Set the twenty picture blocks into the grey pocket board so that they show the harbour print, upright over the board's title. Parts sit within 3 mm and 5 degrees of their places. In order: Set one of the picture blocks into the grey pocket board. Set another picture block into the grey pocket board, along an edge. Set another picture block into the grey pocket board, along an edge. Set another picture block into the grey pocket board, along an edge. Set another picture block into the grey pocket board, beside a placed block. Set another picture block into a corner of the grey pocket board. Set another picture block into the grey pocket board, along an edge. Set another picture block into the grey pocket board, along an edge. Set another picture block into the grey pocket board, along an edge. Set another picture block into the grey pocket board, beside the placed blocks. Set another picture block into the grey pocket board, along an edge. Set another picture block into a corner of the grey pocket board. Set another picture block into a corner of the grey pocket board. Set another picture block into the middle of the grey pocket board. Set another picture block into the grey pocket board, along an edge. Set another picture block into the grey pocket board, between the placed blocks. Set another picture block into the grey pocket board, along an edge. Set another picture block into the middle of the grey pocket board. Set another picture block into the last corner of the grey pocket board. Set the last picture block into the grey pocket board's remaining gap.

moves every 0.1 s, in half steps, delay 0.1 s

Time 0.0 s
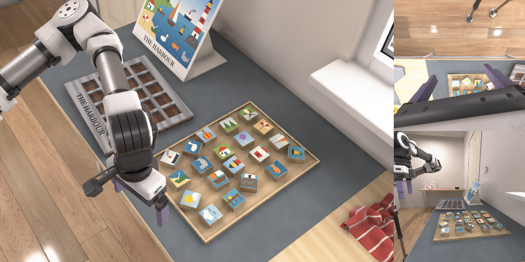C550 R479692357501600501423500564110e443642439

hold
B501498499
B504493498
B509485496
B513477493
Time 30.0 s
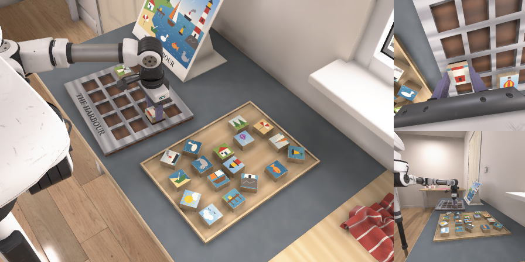C550 R477738463500600501447499585044e388678448

R500510500
R500512500
R500512500
R500510498
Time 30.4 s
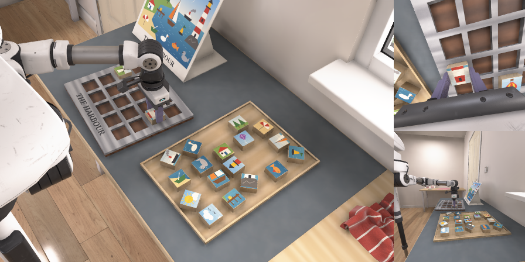C550 R477740463500600501447499585044e388679448

R500506498
R500502500
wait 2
R500500500500500500510
R500500500500500500504
hold
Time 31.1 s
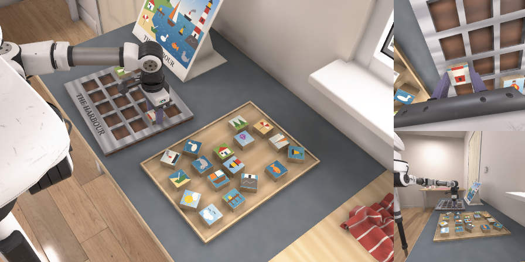C550 R477741463500600501447499585044e388680448

hold
hold
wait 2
R500488500
R500474500
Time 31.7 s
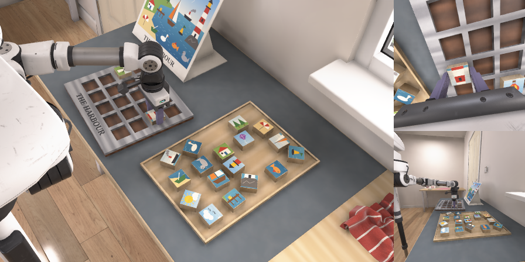C550 R477741463500600501447499585048e388680448

R500460502
R502456500
R513462494
R530474483500500500507
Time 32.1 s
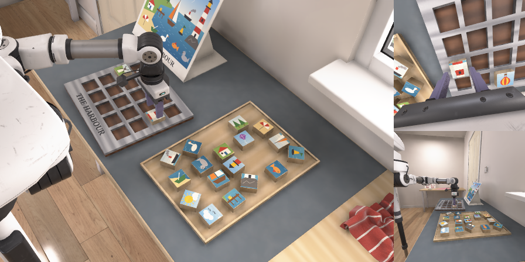C550 R477733463500600501447499585048e388676449

R558484469500498500500
R584488454
R602490443498498500500
R612494438498496500500e619498534
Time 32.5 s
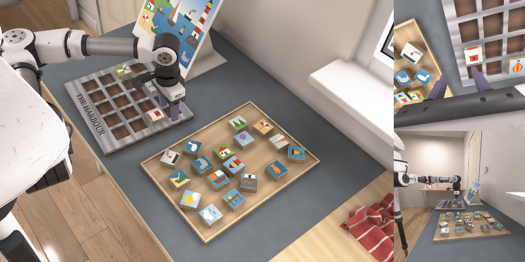C550 R491730456500600501446499584055e398673453

R616496437500496500500e626504527
R616498437
R616502437500498500500
R615504435500496500500
